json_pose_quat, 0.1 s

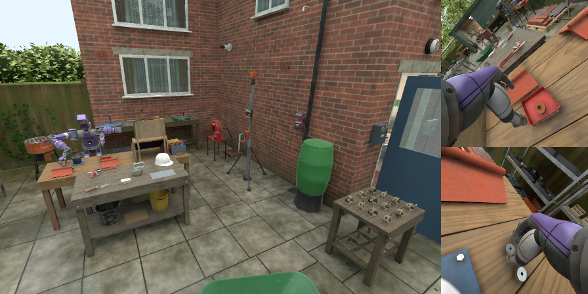R 546 -300 792, 0 -1 -100, 62 -78 0, 32, tips 15 23 124, 24 70 125, 6 70 125, -10 40 66. L 495 231 1004, 3 9 -100, -100 -1 -3, 49, tips 15 -3 124, 15 -90 125, 6 -44 74, -10 -40 66. Base. Camera 4045 544 2097, -85 40 -34, 42 91 1
{"right": {"position": [0.546, -0.300, 0.792], "rotation": [0.003, 0.944, 0.329, -0.003], "gripper": 0.032, "thumb": [0.015, 0.023, 0.124], "index": [0.024, 0.070, 0.125], "middle": [0.006, 0.070, 0.125], "ring": [-0.010, 0.040, 0.066]}, "left": {"position": [0.495, 0.231, 1.004], "rotation": [0.043, -0.709, 0.703, 0.022], "gripper": 0.049, "thumb": [0.015, -0.003, 0.124], "index": [0.015, -0.090, 0.125], "middle": [0.006, -0.044, 0.074], "ring": [-0.010, -0.040, 0.066]}, "base": [0.000, 0.000, 0.000]}

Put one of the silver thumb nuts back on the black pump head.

{"right": {"position": [0.546, -0.300, 0.778], "gripper": 0.029, "thumb": [0.015, 0.026, 0.124], "index": [0.024, 0.068, 0.125], "middle": [0.006, 0.068, 0.125], "ring": [-0.010, 0.040, 0.067]}, "left": {"position": [0.494, 0.231, 1.004], "index": [0.015, -0.091, 0.125]}}
